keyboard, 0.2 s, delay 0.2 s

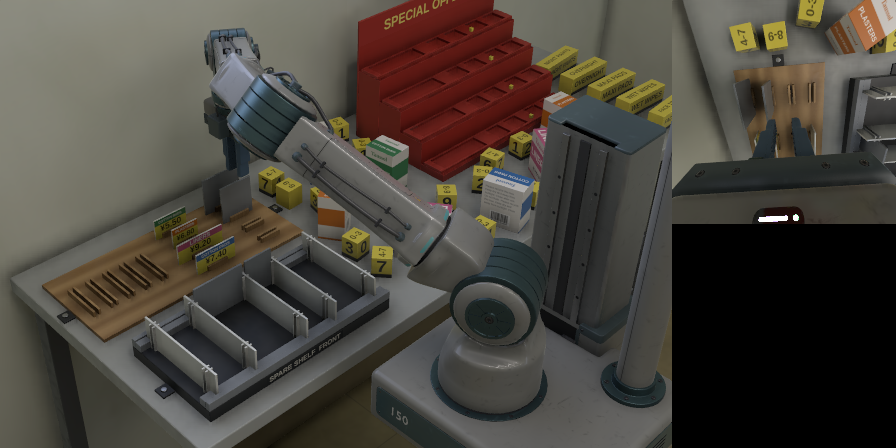R -171 986 1546, 1 100 0, 69 -1 -72, 20. Base. Camera 1115, 0 58 81, 100 0 0

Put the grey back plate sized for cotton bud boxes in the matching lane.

> a1 f6 w3
